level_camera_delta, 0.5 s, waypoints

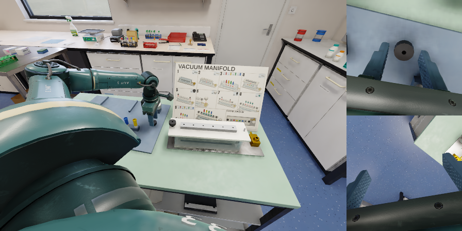R 356 70 71, 0 100 0, -68 0 74, 110. L -96 468 522, 0 100 0, -22 0 -98, 46. Base. Head 47 40. Camera 512, 0 64 77, 100 0 0

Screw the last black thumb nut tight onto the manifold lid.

R500500500 L499514500500500500500 B500500500 E499500
